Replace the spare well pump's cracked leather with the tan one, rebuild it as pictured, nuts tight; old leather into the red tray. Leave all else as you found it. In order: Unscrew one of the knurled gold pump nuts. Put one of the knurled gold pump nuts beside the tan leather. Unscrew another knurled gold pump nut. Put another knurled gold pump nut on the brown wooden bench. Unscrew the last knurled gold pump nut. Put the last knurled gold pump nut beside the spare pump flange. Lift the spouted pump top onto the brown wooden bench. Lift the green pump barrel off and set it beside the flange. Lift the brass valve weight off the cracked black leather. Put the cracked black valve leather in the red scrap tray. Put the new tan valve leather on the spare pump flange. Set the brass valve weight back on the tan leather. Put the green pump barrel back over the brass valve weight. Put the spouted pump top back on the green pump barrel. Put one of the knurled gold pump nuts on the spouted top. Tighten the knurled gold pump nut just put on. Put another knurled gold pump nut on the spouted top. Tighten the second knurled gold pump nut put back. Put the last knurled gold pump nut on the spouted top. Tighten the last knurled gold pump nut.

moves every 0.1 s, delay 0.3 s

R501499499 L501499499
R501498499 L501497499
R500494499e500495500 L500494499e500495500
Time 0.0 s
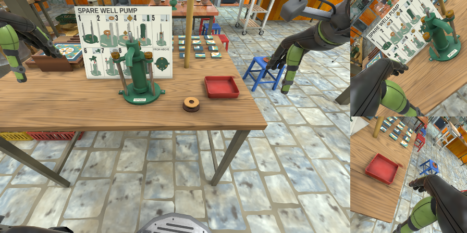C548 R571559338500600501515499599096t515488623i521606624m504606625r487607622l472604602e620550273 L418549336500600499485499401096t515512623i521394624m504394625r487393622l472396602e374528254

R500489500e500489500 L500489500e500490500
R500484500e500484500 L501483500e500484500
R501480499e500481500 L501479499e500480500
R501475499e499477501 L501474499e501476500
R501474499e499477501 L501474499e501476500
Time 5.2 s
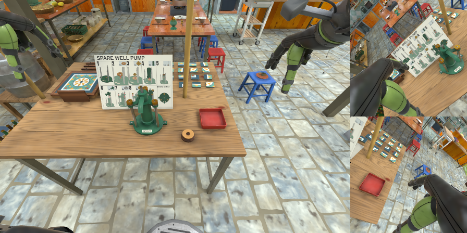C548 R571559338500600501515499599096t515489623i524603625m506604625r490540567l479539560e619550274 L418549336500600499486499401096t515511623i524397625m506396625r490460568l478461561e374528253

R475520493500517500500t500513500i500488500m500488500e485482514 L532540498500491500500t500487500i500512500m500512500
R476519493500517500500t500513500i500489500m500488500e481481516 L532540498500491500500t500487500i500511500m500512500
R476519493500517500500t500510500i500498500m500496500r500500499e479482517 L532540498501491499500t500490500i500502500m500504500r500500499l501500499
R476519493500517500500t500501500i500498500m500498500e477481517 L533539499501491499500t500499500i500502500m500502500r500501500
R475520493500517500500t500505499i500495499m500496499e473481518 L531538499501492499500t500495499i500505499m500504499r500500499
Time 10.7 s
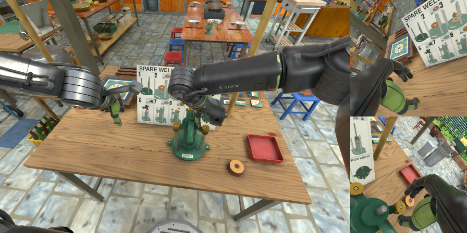C548 R529605335500600500597500525046t515516625i524577626m506578625r490540566l478539560e572533300 L454596334500600500521500402046t515484625i524423626m506423625r490460566l479461560e398508283

R500510498t500505500i500493500m500495500
R501507498t500505500i500493500m500495500
R501504498i500493500m500495500
R501502499t500505500i500498500m500495500
Rt500505500i500499499m500495500
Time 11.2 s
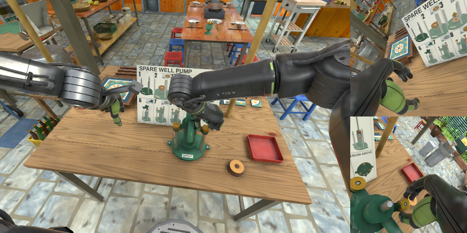C548 R529611334500600500597500526028t515525625i524567626m506570625r490540566l478539560e571536301 L454596334500600500521500402046t515484625i524423626m506423625r490460566l479461560e398508282

Rt500501500m500495500 L501499499
Rt500502499i500497499m501500500
Rt501516495i499489498m500493497r500500499l500500499
Rt503531488i497483495m500487494r500500497l501500497
Ri497483495m499486494
Rt503531488i497483494r500500497l501501497
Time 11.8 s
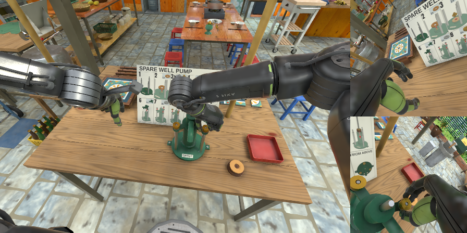C548 R529612335500600500597500526022t515528625i524566626m506565626r490540566l478539560e571537302 L454596334500600500521500402046t515484625i524423626m506423625r490460566l479461560e398508283

R501499498500498500500t503531487i497482494m499486494r500500497l501501497
R501499498500487500500t503532487
R502499499500473500500t503532486i497481493r500500497l500500498
R502499499500459500500t503534485i497480493m500485493r500500497l500500498
R502500499500449500500t504537483i497479492m500484492l500500498
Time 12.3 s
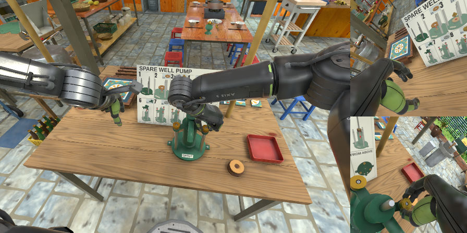C548 R529612334500600500596500529019t516530624i524564626m506563625r490540561l479540555e572536301 L454596334500600500521500402046t515484625i524423626m506423625r490460566l479461560e398508282

R502500499500445501500t505540480i496478491m500482491r500501497l500501498e540489483
R501500499500444501500
R501500500500444501500l500501499
R500500499500448501500r500501499l500501499
R500500499501467501500
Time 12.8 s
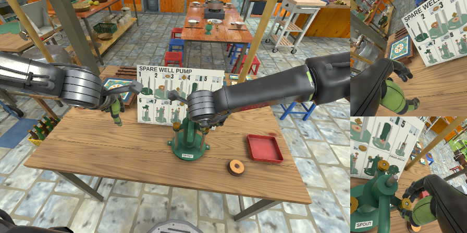C548 R529612335500600500542500591018t516530624i523564626m506563625r490541557l479541552e590531294 L454596334500600500521500402046t515484625i524423626m506423625r490460566l479461560e398508283

hold
R500500499500498500500t504540480r499502499
hold
hold
R500499499t503531487i499483494m499486494
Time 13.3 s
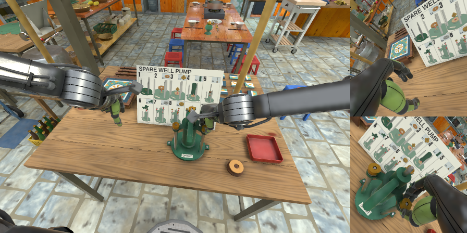C548 R529612335500600501482499598018t516530624i523564626m507563625r490542556l478542551e601532287 L454596334500600500521500402046t515484625i524423626m506423625r490460566l479461560e398509283

Rt501511497i500494498m500495498r500499500
Rt500499500i499501500m500501500
R499500500500502500500t500497500i499503500m500503500
R499500502500508500500t500495500i499505500m500505500
R500499504500515500500t501483499i500517499m500517500r500499504l500498504e486497508
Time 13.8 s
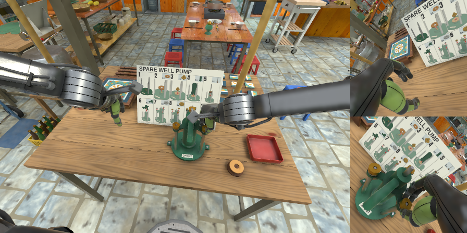C548 R529612334500600501482499598020t515529624i524564626m506564625r490543556l478542551e601532287 L454596334500600500521500402046t515484625i524423626m506423625r490460566l479461560e398508283

R501499505500519500500t501481499i500515500m500517500r500499503l500499503
R502499505500520500500m500511500r500499507l501498506
R503499506500520500500t500496500i501502500r500499505l501500503
R505499507500518500500t500502501r500500504l500500503
R511499507500512500500r500500502l500500502
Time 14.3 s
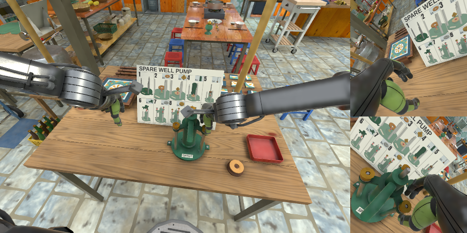C548 R529612336500600500504500600054t515512624i523581625m506581625r490541559l478540554e595531291 L454596334500600500521500402046t515484625i524423626m506423625r490460566l479461560e398508283

R515499506t500503500r500500502
R515499511t499505500
R510498516501501500500t499508500r500500502l501500501
R500498518501502500500t500511500
R490498515t504512500
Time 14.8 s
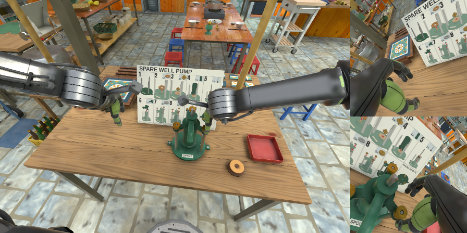C548 R533612340500600500526501597061t516505624i524581625m506582625r490541565l478540558e595532292 L454596334500600500521500402046t515484625i524423626m506423625r490460566l479461560e398508283

R483498507500501500500t506509500l500499501
R480498497500502500500t510506500
R484498487t510500501
R493500481500501500500t506495501
R504500481501502500500t502492501
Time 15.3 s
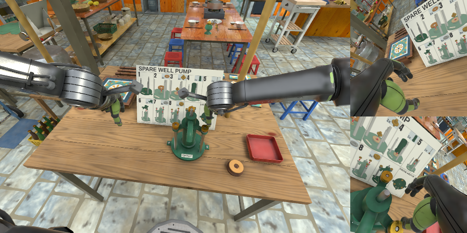C548 R531611347500600500529500596046t512520623i524581625m506582625r490541566l479539560e588532294 L454596334500600500521500402046t515484625i524423626m506423625r490460566l479461560e397508282

R512500484t499491501
R518500492500501500500t495490501
R521500500499501499500t492492500
R518499509500502499500t490498500
R512499516t489505500
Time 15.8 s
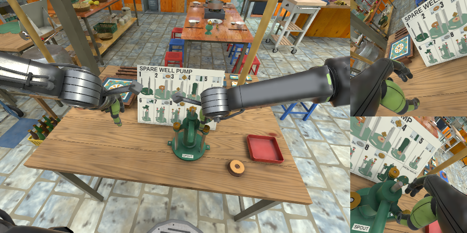C548 R530611340499600501532499595052t525514624i524581625m506582625r490541566l479539560e592532293 L454596334500600500521500402046t515484625i524423626m506423625r490460566l479461560e399508283

R501499518500501500500t492511500
R492498516500501500500t498515500
R484497508501502500500t504515500
R481498499t510512501
R483499489501502501500t514506501e486497505
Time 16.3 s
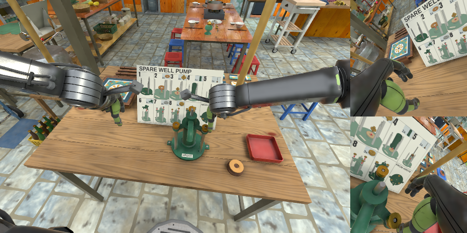C548 R534612345500600499534501594063t505503623i524581625m506582625r490541566l479539560e591533294 L454596335500600500521500402046t515484625i524423626m506423625r490460566l479461560e398508284

R489499481500502500500t515497502
R500500479t511490502
R509500481500501500500t505483503
R518501489500502500500t498480502
R522502497499502500500t494481501
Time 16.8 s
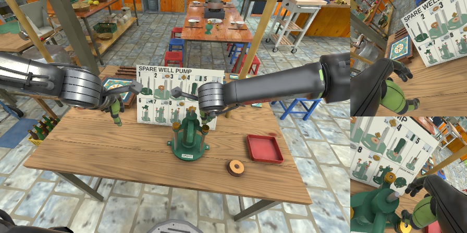C548 R529611342500600501537499593036t519530622i524581625m506582625r490541566l479539560e587531294 L454596334500600500521500402046t515484625i524423626m506423625r490460566l479461560e398508282

R520501507t490487500
R513500515500501499500t488498500
R503499518500502499500t489506501
R495499518501502500500t488514501
R489499514502502500500t491521500
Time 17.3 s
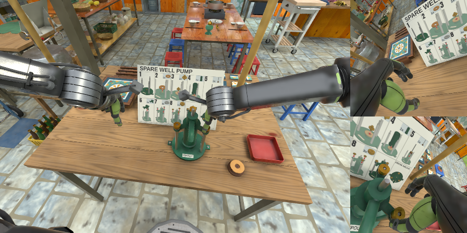C548 R535611341499600500540501592069t526497624i524581625m506582625r490541566l479539560e592531293 L454596334500600500521500402046t515484625i524423626m506423625r490460566l479461560e399508283

R488499507t497526500
R491499499501503499500t504529500
R498498492501503499500t507530499
R506499488501502500500t505527498
R515498488t503522498
